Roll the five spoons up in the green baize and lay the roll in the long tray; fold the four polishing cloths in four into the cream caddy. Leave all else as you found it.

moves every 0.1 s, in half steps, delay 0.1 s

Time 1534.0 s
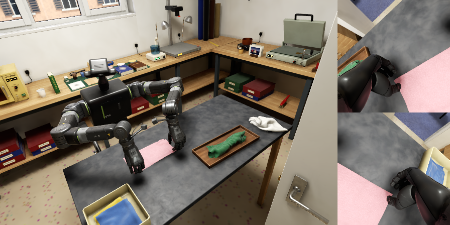C533 R448687430486594530553533422027t515526624i521567625m504568625r488568622l472570609e363642440 L492687462478594525448467579026t515474625i521433626m504432625r487432622l473430609e501637547

R479456526480504480500 L483454528473512488500
R479462526482502480500 L481462527476510491500
R484474520487502484500 L486474520483508494500
R489482513493500491500 L491484514489504496500
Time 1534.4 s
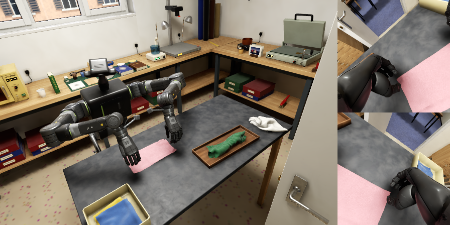C533 R444679434501599516554513417027t515526624i521567625m504568625r488568622l472570609e351639439 L489679467487599508452487587026t515474625i521433626m504432625r487432622l473430609e506635560

R495492507497500497500 L495492507494502498500
hold
R497498501
hold
hold
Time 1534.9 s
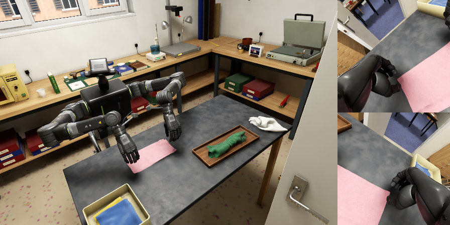C533 R444678435503599515554511417027t515526624i521567625m504568625r488568622l472570609e350638439 L489678467488599506453489588026t515474625i521433626m504432625r487432622l473430609e507635562

B501504500
B503515501
B505528502
L508500507 B506534503
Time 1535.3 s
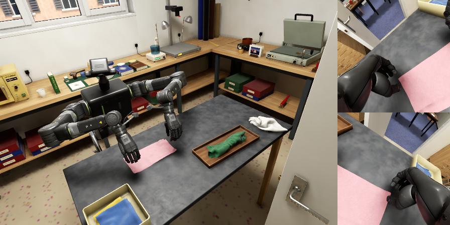C533 R448678437503599515554511417027t515526624i521567625m504568625r488568622l472570609e356638441 L493678469488599506453489587026t515474625i521433626m504432625r487432622l473430609e512635565

B505529502
B502515501
hold
hold
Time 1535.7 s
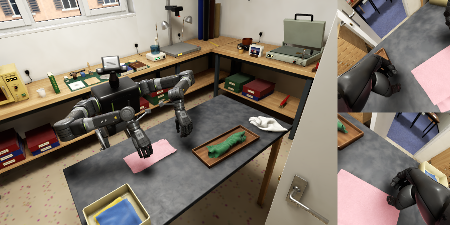C533 R459678442502599515555511417027t515526624i521567625m504568625r488568622l472570609e363638445 L503678475487599505452489587026t515474625i521433626m504432625r487432622l473430609e519635569

hold
hold
L511502506499500502500
hold
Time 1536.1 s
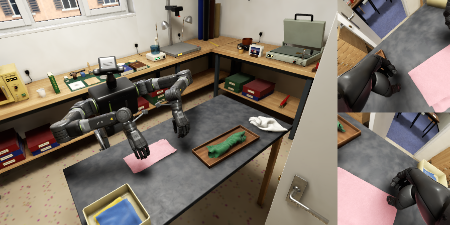C533 R457678441502599515555511417027t515526624i521567625m504568625r488568622l472570609e363638444 L501678474488599506452489587026t515474625i521433626m504432625r487432622l473430609e519635569

L497496501
hold
hold
hold
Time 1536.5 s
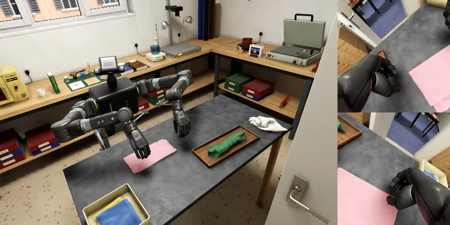C533 R457678442502599515555511417027t515526624i521567625m504568625r488568622l472570609e364638445 L502678474487599506453489587026t515474625i521433626m504432625r487432622l473430609e519635569

R496498505t500498500i500502500m500502500r500503500l500503500 L498498499500504500500t500502500i500498500m500498500r500498500l500498500
R493496508499502497500t500492500i500508500m500508500r500508500l500508500 L495498496497508501500t500507500i500492500m500493500r500493500l500492500
R488496515498506495500t500487500i500513500m500513500r500513500l501511500 L490496492496514500500t500513500i500487500m500487501r500488500l500489500
R484494520498508495500t500487500i500512500m500512500r500512500l500512500 L490496488494520500500t500513500i500487500m500488501r500488500l500488500
